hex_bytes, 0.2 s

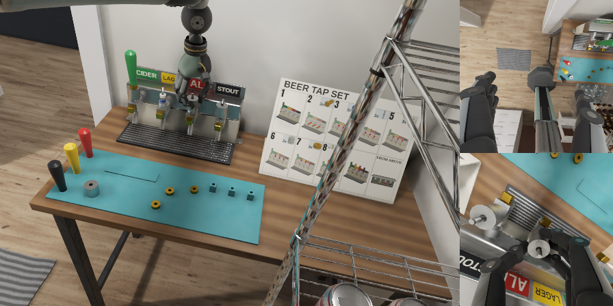R -48 490 783, 1 100 0, -89 1 -45, 29, tips 0 -20 144, 23 13 145, 0 26 147, -23 12 144. L -572 128 760, 0 100 0, 98 0 -17, 126, tips 0 76 145, 23 -74 147, 0 -74 147, -23 -74 147. Base. Camera 671, 8 66 75, 99 -12 0

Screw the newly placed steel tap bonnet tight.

8067FE7FE80A808CFAE3B8007F080480080080080080C800800814803800800800800800800000800800800800800800800800800800800800800800800
